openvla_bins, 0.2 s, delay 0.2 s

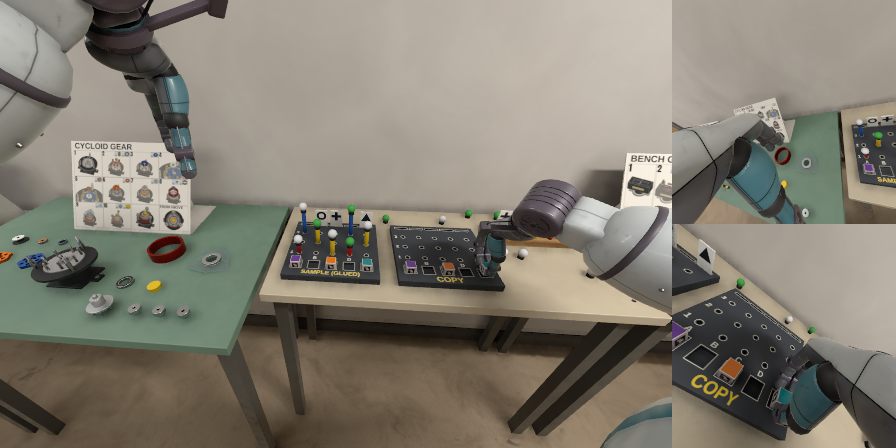R 403 107 697, 10 87 49, 13 -50 86, 23, tips 22 36 153, 34 78 155, 9 80 154. L -249 -116 428, 0 83 56, 50 48 -72, 119, tips 22 14 152, 30 -130 154, 6 -130 154. Base. Camera 1352, 0 -83 -56

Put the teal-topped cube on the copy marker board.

128 130 130 134 124 134 17 128 128 128 128 128 128 128 128 128 128 128 128 128 128 128 255 128 128 128 128 128 128 128 128 128 128 128 128
